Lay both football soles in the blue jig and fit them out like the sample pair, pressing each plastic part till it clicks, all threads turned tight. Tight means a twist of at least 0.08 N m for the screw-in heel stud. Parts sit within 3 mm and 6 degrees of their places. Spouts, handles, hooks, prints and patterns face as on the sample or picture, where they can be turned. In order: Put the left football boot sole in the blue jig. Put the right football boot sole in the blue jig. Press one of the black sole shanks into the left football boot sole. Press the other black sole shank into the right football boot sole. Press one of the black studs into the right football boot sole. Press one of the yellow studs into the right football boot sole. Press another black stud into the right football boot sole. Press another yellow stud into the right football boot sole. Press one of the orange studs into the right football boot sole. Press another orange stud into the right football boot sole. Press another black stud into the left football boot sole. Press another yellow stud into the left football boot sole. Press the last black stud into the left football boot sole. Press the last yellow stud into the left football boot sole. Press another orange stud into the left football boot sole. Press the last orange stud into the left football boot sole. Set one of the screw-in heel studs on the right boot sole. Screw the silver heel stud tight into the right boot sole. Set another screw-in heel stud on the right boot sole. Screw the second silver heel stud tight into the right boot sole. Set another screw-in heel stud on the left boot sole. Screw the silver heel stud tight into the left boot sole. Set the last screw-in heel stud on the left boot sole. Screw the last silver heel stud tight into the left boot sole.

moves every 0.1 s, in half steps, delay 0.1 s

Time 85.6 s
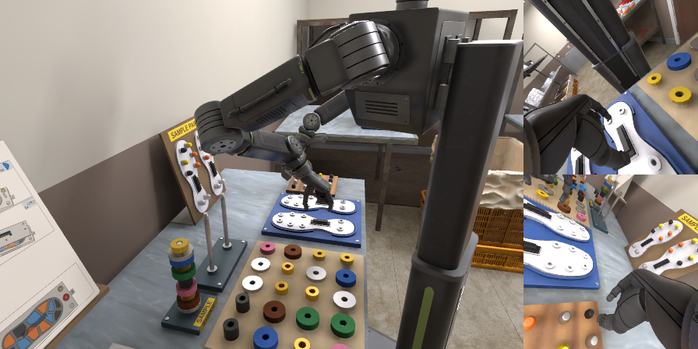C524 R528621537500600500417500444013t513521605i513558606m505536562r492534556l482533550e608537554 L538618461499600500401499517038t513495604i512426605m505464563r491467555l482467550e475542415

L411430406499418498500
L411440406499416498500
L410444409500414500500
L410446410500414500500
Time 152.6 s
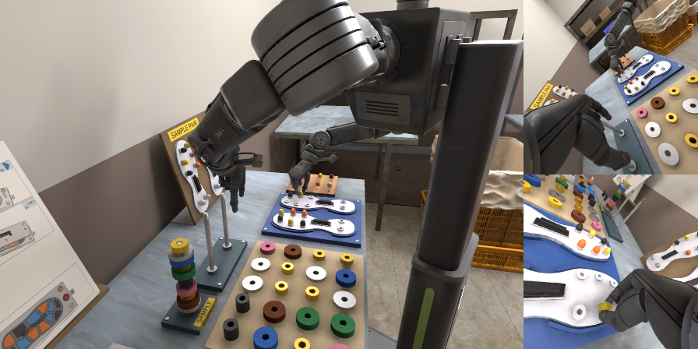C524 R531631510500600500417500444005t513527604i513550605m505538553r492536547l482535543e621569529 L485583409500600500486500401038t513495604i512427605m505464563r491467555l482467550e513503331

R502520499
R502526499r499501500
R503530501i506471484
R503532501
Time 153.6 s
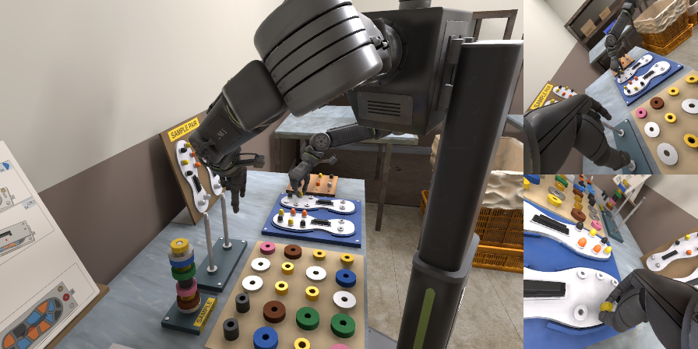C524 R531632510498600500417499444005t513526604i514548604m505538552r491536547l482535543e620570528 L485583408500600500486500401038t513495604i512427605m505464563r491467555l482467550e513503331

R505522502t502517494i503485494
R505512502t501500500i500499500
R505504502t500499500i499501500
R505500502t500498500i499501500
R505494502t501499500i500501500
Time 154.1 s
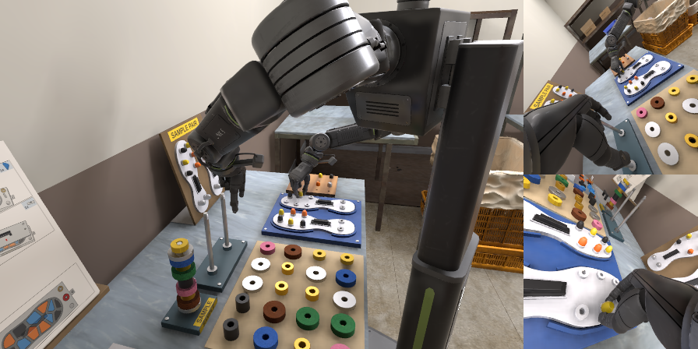C524 R531633510499600500417500444008t512524604i514551605m505538552r491536547l482535543e620570528 L485583408500600500486500401038t513495604i512427605m505464563r491467555l482467550e513503331

R504488500t501498500i500501500
R504482500t501497500i500502499
R503476501
R508468508i500501500
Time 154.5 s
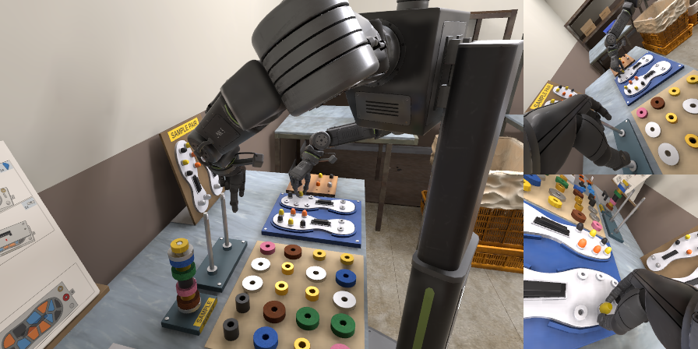C524 R532631510500600500417500444012t513521604i513553604m505538552r491536547l482535543e621569529 L485583409500600500486500401038t513495604i512427605m505464563r491467555l482467550e513503331

R519460522i500502501m500499504r500500503l500499501
R541458548t499501500i499503501m500499505r500498505l500498504
R568466580m500500505r501497504l500499503
R590476607m500500504r500499504l500500504
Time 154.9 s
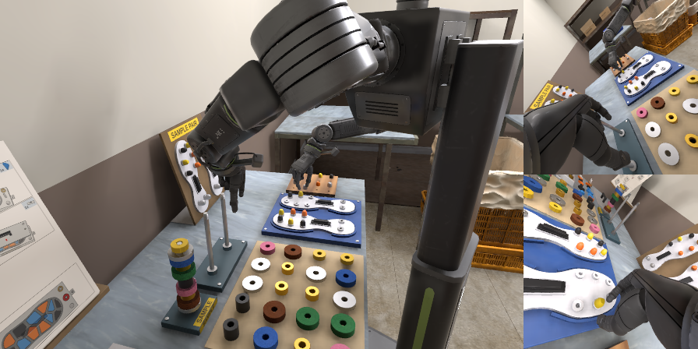C524 R535625515500600500417500444013t513520604i513556605m505537556r491535551l481533545e624566532 L484583409500600500486500401038t513495604i512427605m505464563r491467555l482467550e513503331

R606486626i500501500m500501503r500499504l501500503
R612492636m500501503r500501503l501499503
R614494640m500500502r500500502l501499502
R610502635m500500502
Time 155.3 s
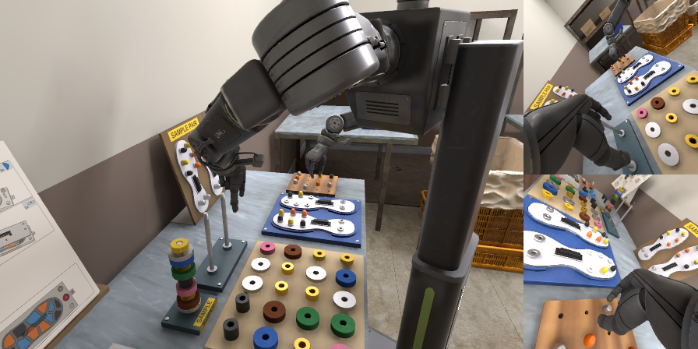C524 R549623531500600500417500444014t512521604i513557605m506537560r491534555l482533549e636556538 L485583409500600500486500401038t513495604i512427605m505464563r491467555l482467550e513503331

R600514624l500500501
R584528601m500500501
R559542570
R535546539m500499501
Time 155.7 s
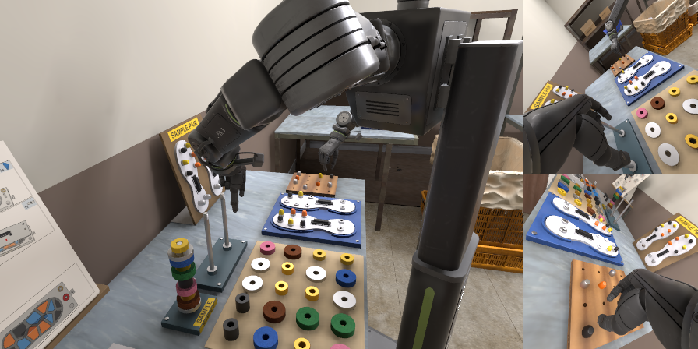C524 R566626553499600500417499444014t512521604i513557605m506537561r491534555l482533550e643548540 L485583409500600500486500401038t513495604i512427605m505464563r491467555l482467550e513503331

R517538519
R507524506
hold
hold
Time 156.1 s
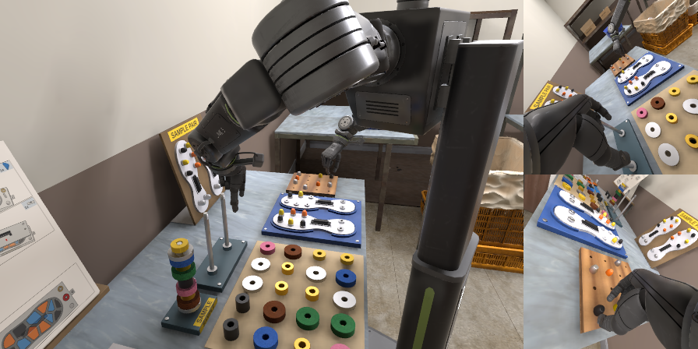C524 R569631557499600500417499444013t512521604i513557605m506536562r491534555l482533550e642551539 L485583409500600500486500401038t513495604i512427605m505464563r491467555l482467550e513503331

hold
R502500499
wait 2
R501508497
R499516498t501502500i500499500
R499522498i500498500
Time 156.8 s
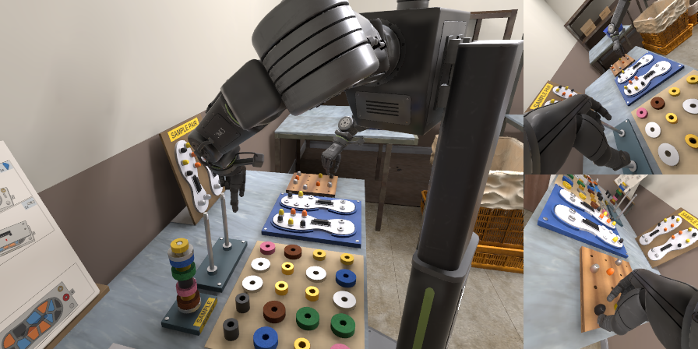C524 R569632557500600500417500444013t512521604i513557605m506536562r491534555l482533550e641552539 L485583409500600500486500401038t513495604i512427605m505464563r491467555l482467550e513503331

R499522498t501507499i501493499m500500498r500500498l500500498
R502516499t500503500i500497500m499500500r500499500l501500500
R501510497t500503501i500497501r500500501
Rt500499500i500501500m500500501r500500501l500500501
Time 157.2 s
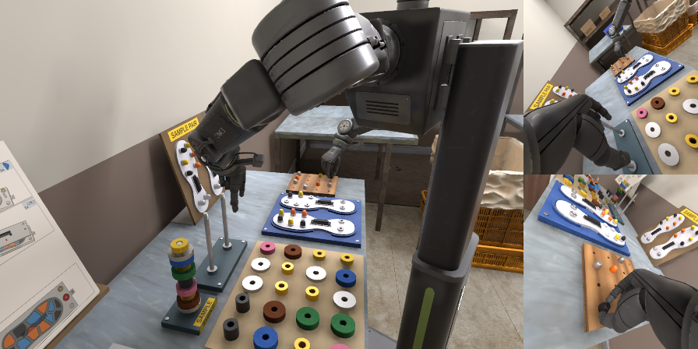C524 R569635557500600500417500444007t513526604i513553605m505536561r492534554l482533549e640554538 L485583409500600500486500401038t513495604i512427605m505464563r491467555l482467550e513503331

Rt500505498i500494498m500500499r500500499
Rt501511497i502490497m500500497r500500497l500500498
Rt501512496i502488496
R502496499t501511497m500500497r500500497
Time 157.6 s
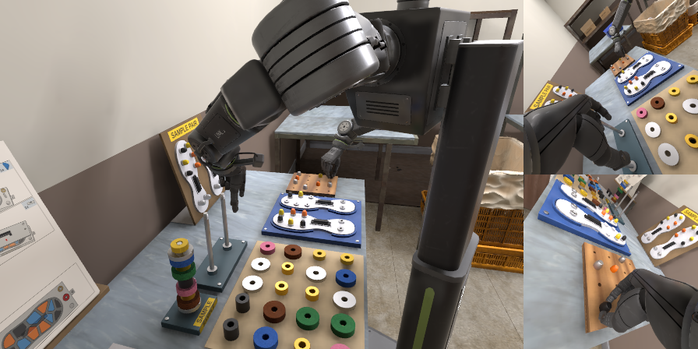C524 R569636557499600500417500444005t513526604i513552605m505536561r492534554l482533549e640554537 L485583409500600500486500401038t513495604i512427605m505464563r491467555l482467550e513503331

R502486499t501511497m500500497l501501498
R499466492r500500498
R492444482m500500497r500500498l501500498
R473434449r500500498l500500498
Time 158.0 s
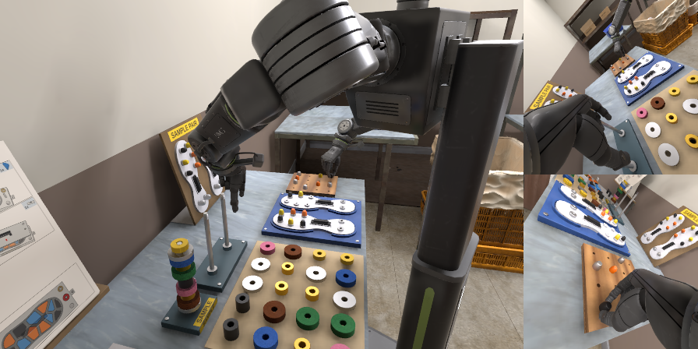C524 R569635557500600500417500444004t513527604i514551605m505536558r492534552l482533547e640553538 L485583409500600500486500401038t513495604i512427605m505464563r491467555l482467550e513503331

R453436413
R434454378m500500498r500501498l500500498
R423470359
R416484349
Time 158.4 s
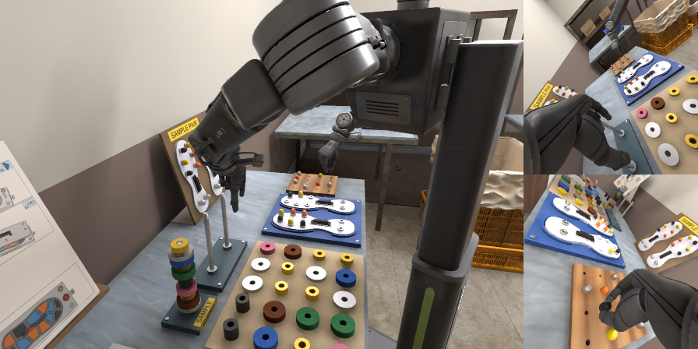C524 R563625546500600501417500444004t513527604i514551605m505536555r492534549l482533545e643549539 L485583409500600500486500401038t513495604i512427605m505464563r491467555l482467550e513503331

R414490348498500501500m500501499r500501499l500501499
R419498356
R428506370
R445520400
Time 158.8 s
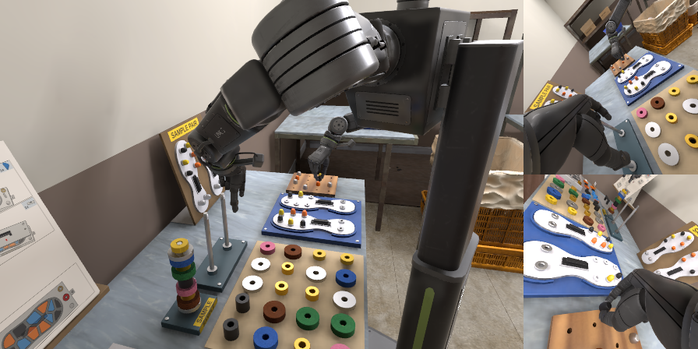C524 R549623522501600500418501443005t513527604i514551605m505537553r492535548l482534543e637557536 L485583409500600500486500401038t513495604i512427605m505464563r491467555l482467550e513503331

R462530429t502511497r499501499l500501499
R480530461
R492524482
R499514494
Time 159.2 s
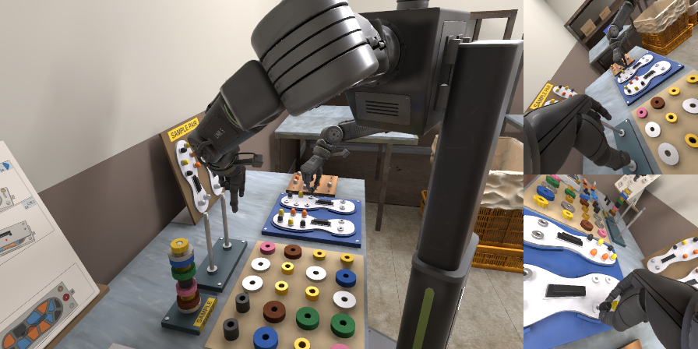C524 R542627508500600500417500444005t513527604i514551605m505537553r491536547l482535543e631565531 L485583409500600500486500401038t513495604i512427605m505464563r491467555l482467550e513503331

R502508499
hold
hold
R502500499
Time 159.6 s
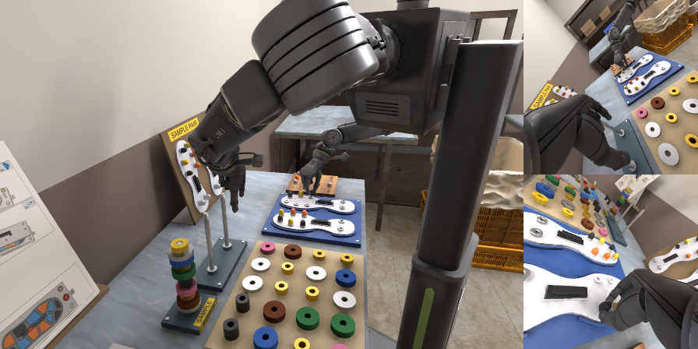C524 R541629508500600500417500444005t513527604i514551605m505537553r491536547l482535542e630566530 L485583409500600500486500401038t513495604i512427605m505464563r491467555l482467550e513503331

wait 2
R500502500t502519493i502482493r500500501l500500501
R498504501t504529486i505473486
R498506501t504530485i506472485
R500508500i506471485r500500499
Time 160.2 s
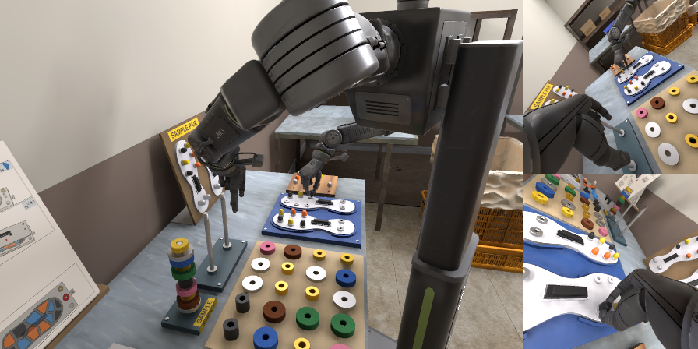C524 R541629508500600500417500444004t513528604i513551604m505537553r491536548l481535543e630567530 L485583409500600500486500401038t513495604i512427605m505464563r491467555l482467550e513503331

R502510499
R502512499
R502514499
R502520499
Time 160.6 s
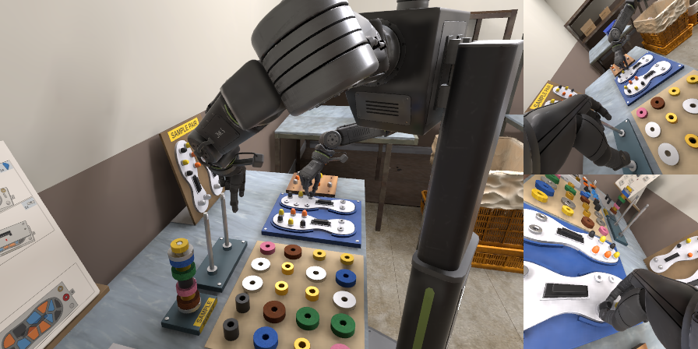C524 R541630508500600500417500444003t514528604i513551605m505537553r491536547l481535543e629567529 L485583409500600500486500401038t513495604i512427605m505464563r491467555l482467550e513503331

R502524499
R502524499
R503528501
R503532501
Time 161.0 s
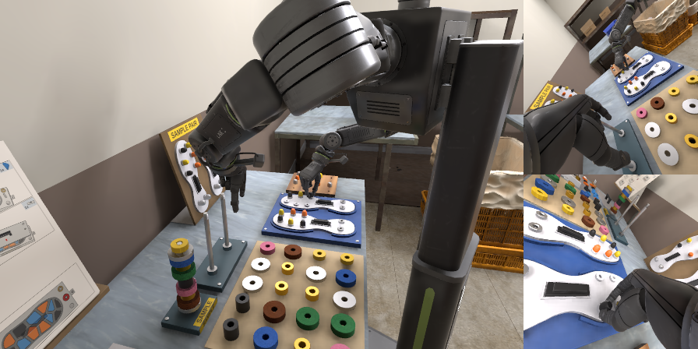C524 R541632508500600500417500444004t513528604i513550604m505537553r491536547l481535543e629567529 L485583408500600500486500401038t513495604i512427605m505464563r491467555l482467550e513503331

hold
hold
R504528500
hold
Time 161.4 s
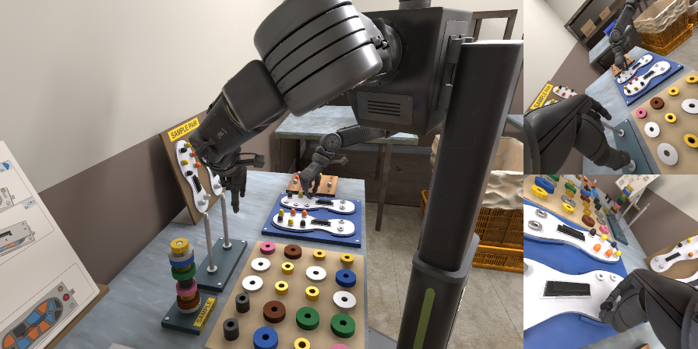C524 R540632507499600500417499444004t513527604i514548603m505537553r491536547l481535543e629568529 L485583408500600500486500401038t513495604i512427605m505464563r491467555l482467550e513503331

hold
R504516500t501517495i502487495
R504506500t500499500i500501500
R504502500i500502500
R504500500t500498500i500503501
R504494500t500498500i499504501
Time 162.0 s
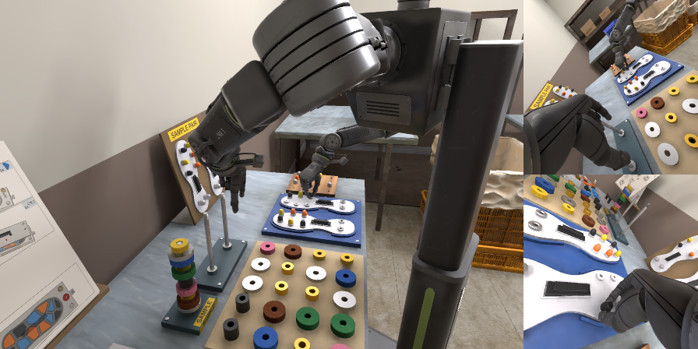C524 R540632507500600500417500444005t513525604i514548603m505537553r491536547l481535543e629568529 L485583408500600500486500401038t513495604i512427605m505464563r491467555l482467550e513503331

R504488500t500498500i499505501
R503482501t501498500i500504500
R503474503t500499500i500501500
R507464516t500498500i500501500m500500501r500499501l500500501
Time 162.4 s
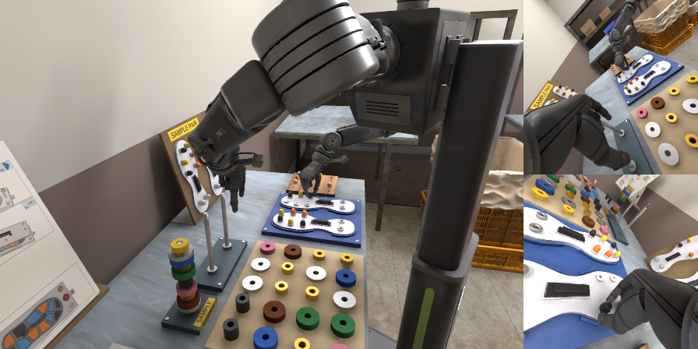C524 R541631507500600500417500444010t513523604i513553604m505537553r491536547l481535543e629567529 L485583409500600500486500401038t513495604i512427605m505464563r491467555l482467550e513503331

R513458536i500501501m500499505r500498503
R525462572i500502501m500498504r500499505l501499503
R538470606i499502501m500500506l501498505
R546480635t499500501i499502501m500500504r500500502
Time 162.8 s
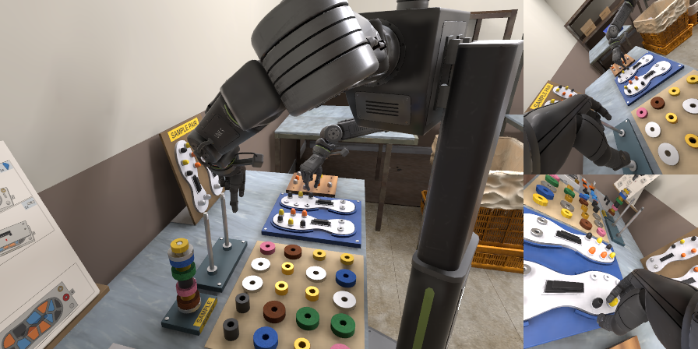C524 R542625512500600500417500444012t513521604i513555605m505536557r491534550l481535545e632563533 L485583409500600500486500401038t513495604i512427605m505464563r491467555l482467550e513503331

R553488649i500501500m500501504r500500502
R554492658m500500502l500499502
R554498658m500500502r500500502l500500501
R551508646m500500501r500500502
